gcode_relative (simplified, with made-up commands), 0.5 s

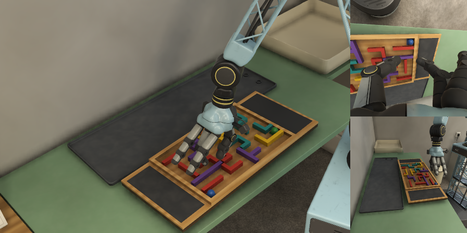R 511 31 164, 9 21 -97, 33 91 23, 39, tips 0 -32 176, 30 121 160, 0 30 178, -30 122 159. Base. Camera -21 1083 1231, 42 -67 -61, -88 -48 -7

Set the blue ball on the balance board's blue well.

G91 G1 X20.9 Y-67.6 Z9.0 A-6.6 B2.6 C-0.1 S44.5
M100 (index) 0.0 1.1 -0.9
M100 (ring) 0.0 1.0 -1.1
